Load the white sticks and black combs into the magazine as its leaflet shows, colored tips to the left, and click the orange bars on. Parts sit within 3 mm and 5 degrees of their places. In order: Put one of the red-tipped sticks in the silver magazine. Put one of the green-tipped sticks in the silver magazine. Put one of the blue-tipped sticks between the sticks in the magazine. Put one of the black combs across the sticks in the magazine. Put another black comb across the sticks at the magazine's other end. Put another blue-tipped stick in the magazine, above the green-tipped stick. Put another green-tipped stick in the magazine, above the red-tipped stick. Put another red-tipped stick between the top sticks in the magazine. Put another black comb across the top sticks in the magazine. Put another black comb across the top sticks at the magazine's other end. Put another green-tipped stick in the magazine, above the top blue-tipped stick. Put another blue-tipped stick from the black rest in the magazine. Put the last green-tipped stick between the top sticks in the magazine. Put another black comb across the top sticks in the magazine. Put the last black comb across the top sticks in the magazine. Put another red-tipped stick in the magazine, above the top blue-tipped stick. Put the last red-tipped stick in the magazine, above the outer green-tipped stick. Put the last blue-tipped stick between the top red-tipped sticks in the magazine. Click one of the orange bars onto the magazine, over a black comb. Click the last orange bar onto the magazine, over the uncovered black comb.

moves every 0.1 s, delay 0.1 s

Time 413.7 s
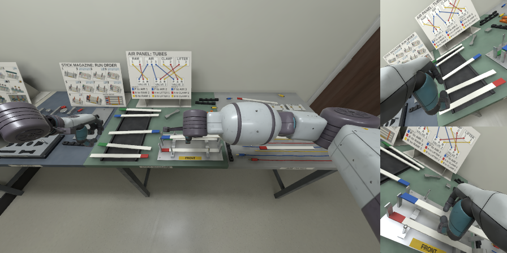C548 R498628351496600501505500600005t525540634i527574635m508556579e615572313 L396614338500600500500500400011t524464634i526420635m509445592e327539220 E500548

R500485500
R500487500
R500491500e499492503
R500495500
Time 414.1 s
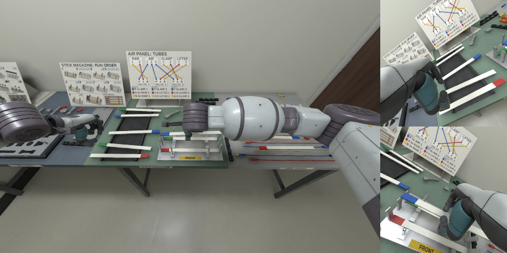C548 R498622351496600501505500600005t525540634i527574635m508556579e615570314 L396614338500600500500500400011t524464634i526420635m509445592e327539220 E500548

Rt499507497
hold
hold
hold
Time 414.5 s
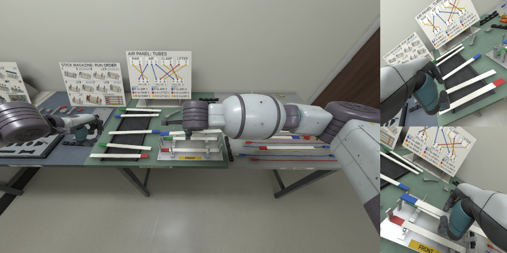C548 R498620351496600500505500600005t524540634i527574635m508556579e615568314 L396614338500600500500500400011t524464634i526420635m509445592e327539220 E500548

hold
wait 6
R500503500500500501500
R500505500500500502500
R501509500500500504500
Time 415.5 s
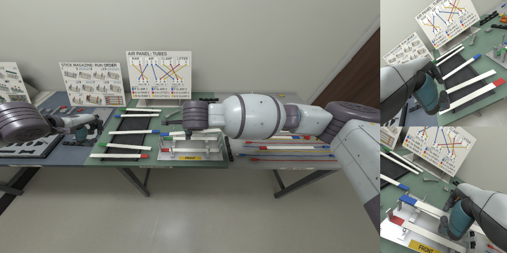C548 R498621351495600500505500600005t524540634i527574635m508556579e615568314 L396614338500600500500500400011t524464634i526420635m509445592e327539220 E500548

R501511500500501506500
R501514499500501507500
R501514499500501506500
R501516500500500504500
